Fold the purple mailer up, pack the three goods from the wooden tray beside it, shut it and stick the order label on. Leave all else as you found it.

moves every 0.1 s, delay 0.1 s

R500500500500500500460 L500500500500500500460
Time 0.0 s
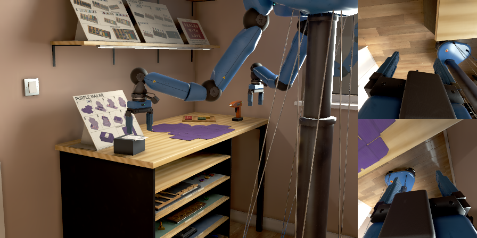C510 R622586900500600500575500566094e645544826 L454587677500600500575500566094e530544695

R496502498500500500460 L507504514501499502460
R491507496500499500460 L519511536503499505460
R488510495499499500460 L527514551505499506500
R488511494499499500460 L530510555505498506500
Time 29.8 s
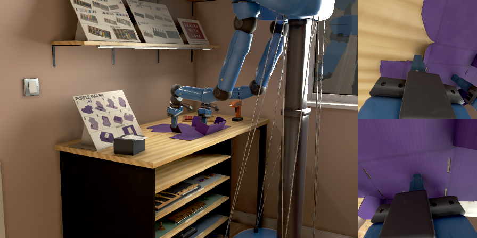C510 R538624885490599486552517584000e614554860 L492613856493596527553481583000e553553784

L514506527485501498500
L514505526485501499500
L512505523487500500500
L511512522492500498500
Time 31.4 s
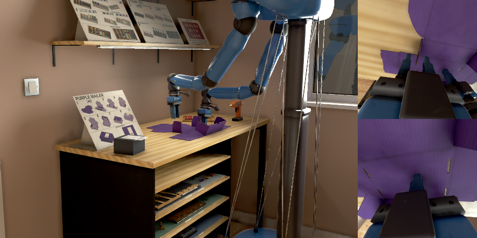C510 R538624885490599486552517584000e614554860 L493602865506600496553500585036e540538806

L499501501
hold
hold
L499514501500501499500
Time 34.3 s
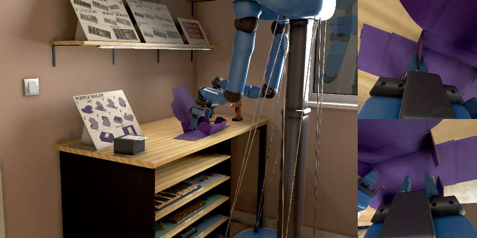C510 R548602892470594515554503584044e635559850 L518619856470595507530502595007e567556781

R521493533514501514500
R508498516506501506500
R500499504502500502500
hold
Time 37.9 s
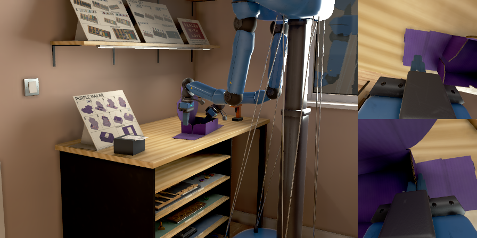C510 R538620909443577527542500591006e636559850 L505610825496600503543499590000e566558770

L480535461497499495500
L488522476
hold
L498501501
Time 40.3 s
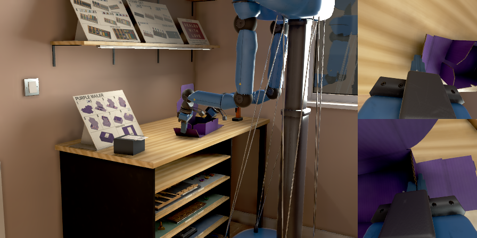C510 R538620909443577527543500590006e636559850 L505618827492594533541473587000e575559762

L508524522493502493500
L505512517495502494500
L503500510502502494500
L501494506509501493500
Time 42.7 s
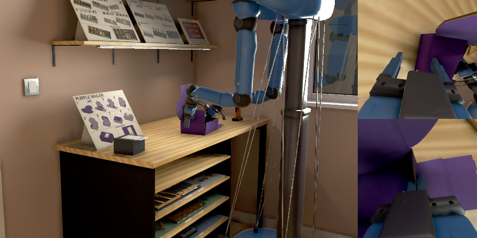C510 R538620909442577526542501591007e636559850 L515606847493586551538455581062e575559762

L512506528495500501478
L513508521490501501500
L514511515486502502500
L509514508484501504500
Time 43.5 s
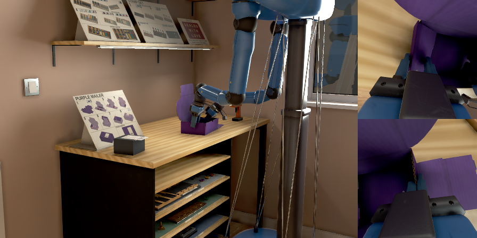C510 R538620909442577527543501590007e636559850 L522614856482597518543491590041e569558775

L497510498491500504469
L497507496495500502500
L496504495
L496503495
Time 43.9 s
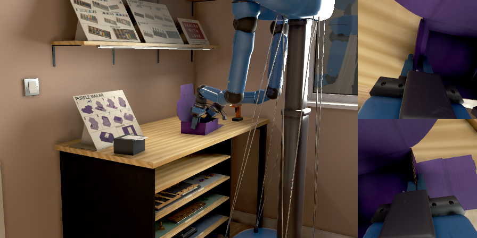C510 R538620909442577526542501591007e636559850 L521616855479597512542498591021e568557777

L495505494
L496505494
L496505495495500502492
L497505496495500502492
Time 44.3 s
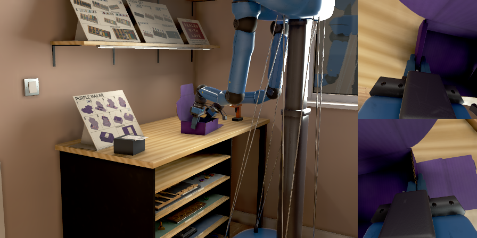C510 R538620909442577527543501590007e636559850 L521616855480597513542496591015e569557776

L497505496495500502492
hold
hold
hold
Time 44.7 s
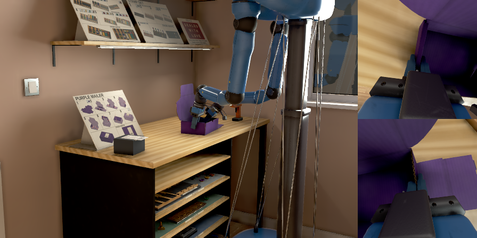C510 R538620909442577527543501590007e636559850 L521616855480597513542497591014e569557776

hold
R498501501500500500500
hold
hold
L498505496496501501500
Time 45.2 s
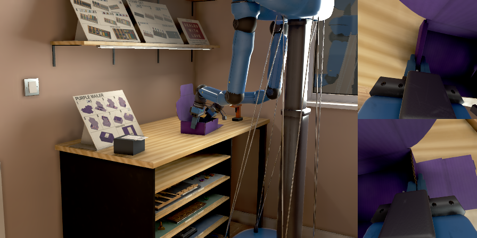C510 R537620909442577527543501590006e636559850 L521616854479597513542497591014e569558776

hold
R499500500
hold
hold
hold
R499500500500500500516
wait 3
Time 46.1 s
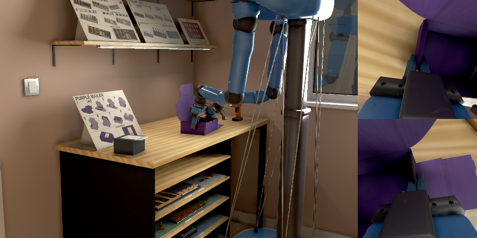C510 R537620910443577527543501590006e636559850 L521616854479597512542497591014e569557776

hold
hold
R500501500
R504500499499500497500
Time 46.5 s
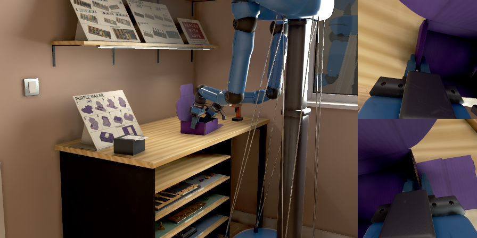C510 R537620910442577527543501590022e636559850 L521616854479597512542497591014e569557776

R507497496498500493504
R508484495494499486500
R509470496490499478478
R513465505489500474500
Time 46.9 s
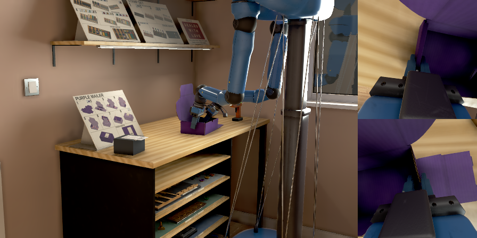C510 R541615908455587521542500591026e632558853 L521616854479597512542497591014e569557776

R519468518489500474500
R523479534490500479500
R525494548493500485500
R525511553496500490500
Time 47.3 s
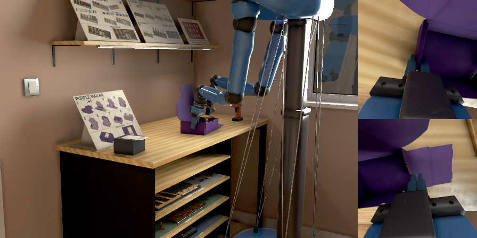C510 R550604918486599506542500591000e618554866 L520616854479597512542498591014e569557776

R522526551497500493500
R519533548497500494500
R517535546498500494500
R513527534499500495500
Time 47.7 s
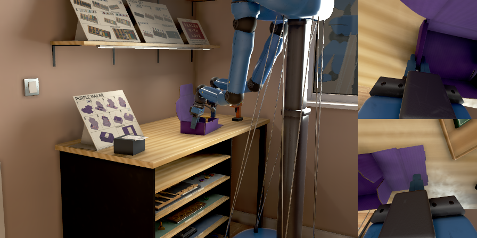C510 R560615940497600500542501591000e612547882 L520616854479597512542498591014e569557776

R506513516
hold
hold
hold
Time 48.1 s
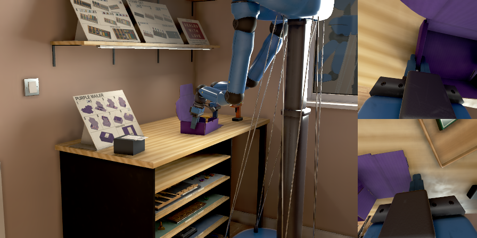C510 R562620946500600499542501591000e611545885 L520616854479597512542498591014e569557776

L499505498
hold
R498501500
hold
hold
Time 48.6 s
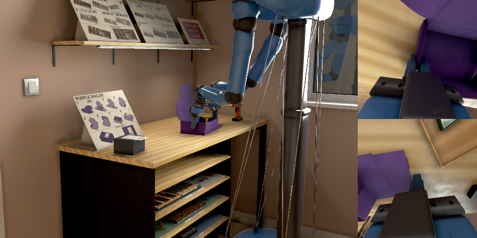C510 R562620946500600500542500591000e611545885 L520616854479597512542498591014e569557776

hold
R496507500
R494513500
R495513498
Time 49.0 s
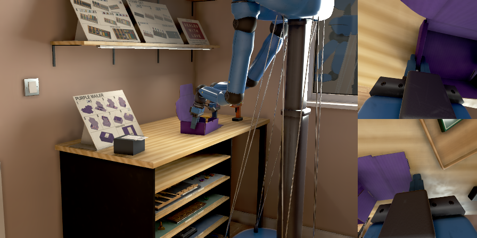C510 R561623946500600500542500591000e609544886 L520616854479597512542498591014e569557776

R497509497
R497504496
R497501494
R497499495500500501500
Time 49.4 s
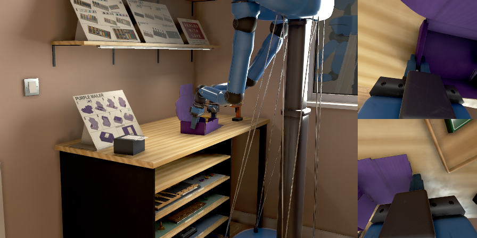C510 R560625944500600500542500591000e609544886 L520616854479597512542498591014e569557776

R498496498501500503500
R498492497500500508500
R498489496498500513500
R497486495496501517500
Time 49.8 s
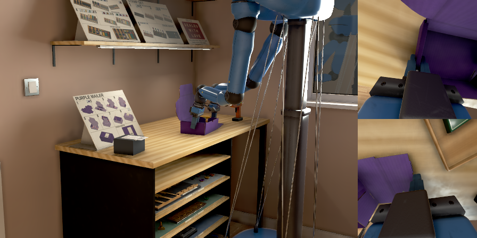C510 R559622944489599501542504590000e614548882 L520616854479597511542499591014e568557776

R496484493494501518500
R495484490490501516500
R494487487488501513500
R491496484490501506500
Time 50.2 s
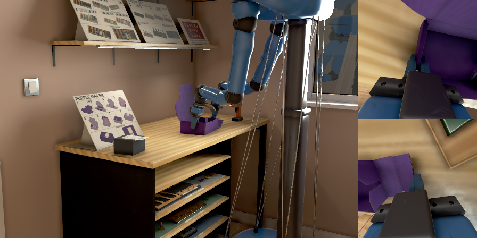C510 R558615941466594490541524588000e620550880 L520616854479597511542499591014e568557776

R487508480493499499500
R486522475496498494500
R487527477499497491500
R489527476498497490500
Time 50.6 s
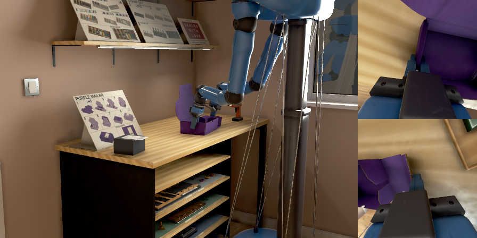C510 R554618934472595485541526588000e616549880 L520616853478597510542500591013e568557776

R491525478497498492500
R493502493495499498500
R497493497489500502500
R498490497486500506500
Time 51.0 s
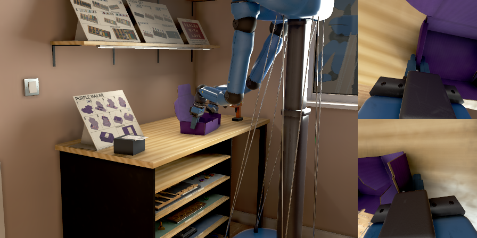C510 R551623927478594475540533586000e612547883 L520616853478597509542501591013e568557777

R498489497486501508500
R498492498491501505500
hold
R499500501499500500500
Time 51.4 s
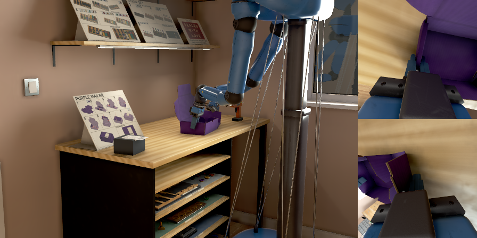C510 R550619926471588463538547580000e612545887 L520616853478597509542501591013e568557777

hold
hold
R498495497496501504510
R496490493494502507540
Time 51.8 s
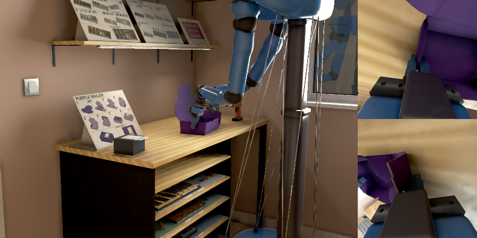C510 R550619926468586460537550579000e613545887 L520616853478597509542501591013e568557777

R496488492497502505500
R496488492502502503540
R495491491505503502540
R496492491506503503540
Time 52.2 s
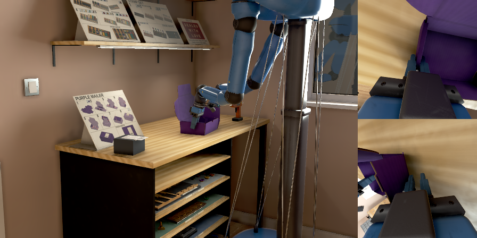C510 R549613923461585463537551578032e617549881 L520616853478597509542501591013e568557777

R500486500505503503540
R502480507504502503534
R498483500502501502500
R493491486501501502495
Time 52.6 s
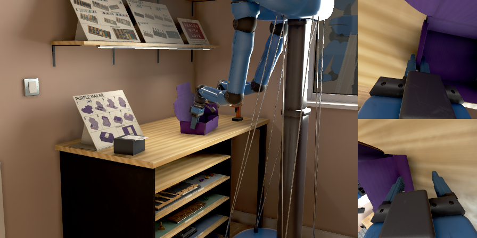C510 R549606923457585470537547580080e620552875 L520616854478597510542500591013e568557776

R490498477501501501500 L500505499499500500500
R488503473502500499466
R486504472503500499500
R487504470504500498465
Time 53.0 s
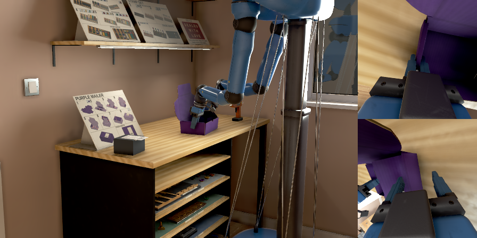C510 R544606912457586474538544581060e622554868 L520616854478597509542501591013e568557777

R493506474507499494500
R499510479510498491493
R502513487513499491500
R501515495514500492500
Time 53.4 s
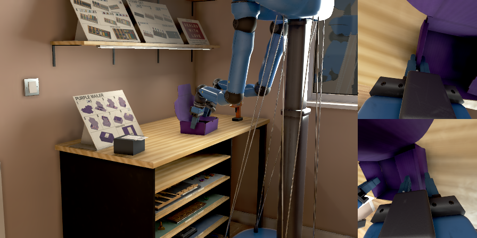C510 R542609904466593486541527587038e624556861 L520616854478597510542501591013e568557777

R501516500515500493500
R501517501514500493497 L500505499500500500517
R501515503512500494500
R501513503510500496492 L500506500500500501500
